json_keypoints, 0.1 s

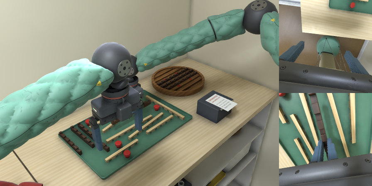R 838 -71 74, 0 0 -100, 100 10 0, 11. L 507 183 297, 0 0 -100, 0 -100 0, 110. Camera 31 442 769, 69 -48 -54, -59 -81 -4
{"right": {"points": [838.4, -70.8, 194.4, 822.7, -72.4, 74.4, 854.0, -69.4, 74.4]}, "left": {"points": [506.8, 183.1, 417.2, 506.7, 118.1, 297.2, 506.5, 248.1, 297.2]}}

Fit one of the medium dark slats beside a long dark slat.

{"right": {"points": [848.5, -131.0, 207.2, 838.2, -132.3, 87.3, 858.5, -130.2, 87.2]}, "left": {"points": [506.2, 182.5, 417.6, 506.2, 117.6, 297.5, 506.0, 247.6, 297.7]}}
